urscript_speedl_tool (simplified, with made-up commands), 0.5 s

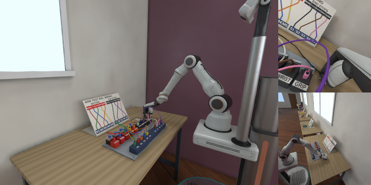R 84 511 1286, -13 99 -1, -79 -10 60, 0, tips 21 48 177, 23 77 178, 9 62 95, -14 58 84, -30 58 76. Base. Camera 533, 0 19 98, 100 -2 0

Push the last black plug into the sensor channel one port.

speedl(in_tool([0.000, 0.047, -0.032, -0.03, -0.04, -0.34]), a=5)
rq_move(255)
set_thumb([0.004, 0.008, -0.002])
set_index([0.001, -0.007, -0.002])
set_middle([0.000, 0.003, -0.009])
set_ring([-0.001, 0.004, -0.007])
set_little([-0.001, 0.002, -0.005])
set_base([0.000, 0.000, 0.000])
